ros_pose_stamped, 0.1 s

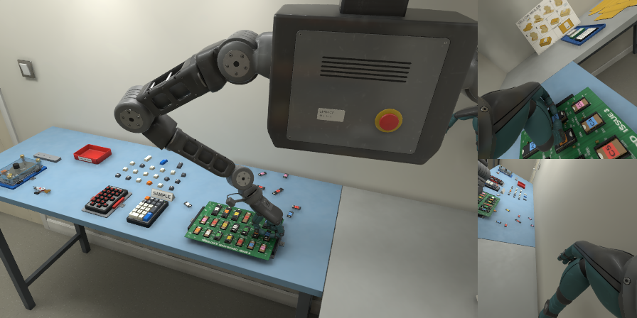R 353 -382 308, 1 -1 -100, 64 77 0, 96, tips 15 -12 123, 21 106 124, 4 106 125, -13 107 122. L 91 165 23, 0 0 -100, 13 99 0, 4, tips 17 -33 106, 18 -60 108, 6 -44 66, -10 -41 59. Base. Camera -721 81 803, 83 19 -52, 23 -97 1
right_pose: {position: {x: 0.3525, y: -0.3817, z: 0.3077}, orientation: {x: 0.342, y: 0.940, z: -0.001, w: 0.006}}
right_gripper: {position: 0.0960}
right_thumb: {thumb_x: 0.0149, thumb_y: -0.0120, thumb_z: 0.1231}
right_index: {index_x: 0.0211, index_y: 0.1056, index_z: 0.1242}
right_middle: {middle_x: 0.0040, middle_y: 0.1063, middle_z: 0.1253}
right_ring: {ring_x: -0.0125, ring_y: 0.1067, ring_z: 0.1216}
left_pose: {position: {x: 0.0906, y: 0.1647, z: 0.0227}, orientation: {x: 0.064, y: 0.998, z: 0.001, w: 0.001}}
left_gripper: {position: 0.0043}
left_thumb: {thumb_x: 0.0174, thumb_y: -0.0329, thumb_z: 0.1061}
left_index: {index_x: 0.0181, index_y: -0.0600, index_z: 0.1079}
left_middle: {middle_x: 0.0065, middle_y: -0.0443, middle_z: 0.0663}
left_ring: {ring_x: -0.0100, ring_y: -0.0415, ring_z: 0.0593}
base: {forward: 0.0000, left: 0.0000, turn_left: 0.000}

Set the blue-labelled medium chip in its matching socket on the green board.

right_pose: {position: {x: 0.3525, y: -0.3816, z: 0.3076}, orientation: {x: 0.342, y: 0.940, z: -0.001, w: 0.005}}
left_pose: {position: {x: 0.0909, y: 0.1646, z: 0.0203}, orientation: {x: 0.063, y: 0.998, z: 0.001, w: 0.001}}
left_gripper: {position: 0.0004}
left_thumb: {thumb_x: 0.0174, thumb_y: -0.0352, thumb_z: 0.1048}
left_index: {index_x: 0.0180, index_y: -0.0573, index_z: 0.1064}
left_middle: {middle_x: 0.0065, middle_y: -0.0443, middle_z: 0.0662}
left_ring: {ring_x: -0.0100, ring_y: -0.0416, ring_z: 0.0593}
